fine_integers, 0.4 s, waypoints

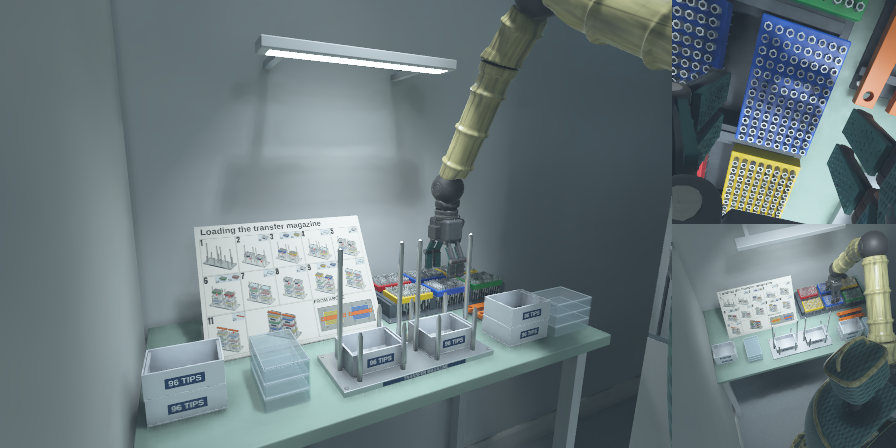R 654 -570 104, 0 -1 -100, -91 42 0, 85. Base. Camera 216 389 423, 65 -74 -18, -75 -66 0
65403,-57011,10389,16883,-26390,176,8453,0,0,0

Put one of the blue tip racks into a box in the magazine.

65456,-56920,5712,16943,-26344,150,8454,-2,0,-4
